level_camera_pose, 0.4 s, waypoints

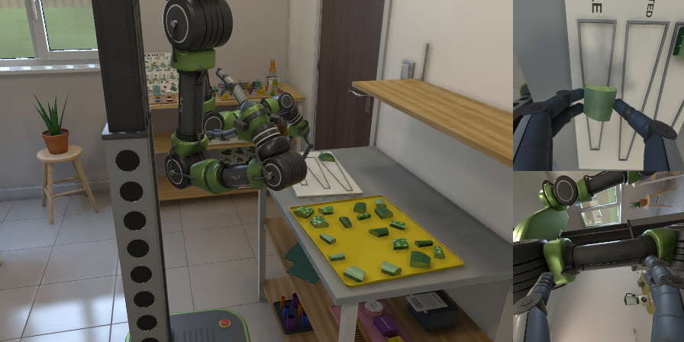R -89 266 1017, -70 -14 69, -13 99 7, 126, tips 0 -75 146, 12 74 147, -12 74 147. L 170 662 1717, 0 100 -1, 100 0 6, 39, tips 0 29 145, 12 -27 146, -12 -27 146. Base. Camera 1530, 0 39 92, 100 0 0
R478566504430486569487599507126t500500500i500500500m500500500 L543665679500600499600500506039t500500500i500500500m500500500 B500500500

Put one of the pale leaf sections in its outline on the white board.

R478566504429486569487599507126 L538669698500600500599500515024t500497499i500503499m500503499
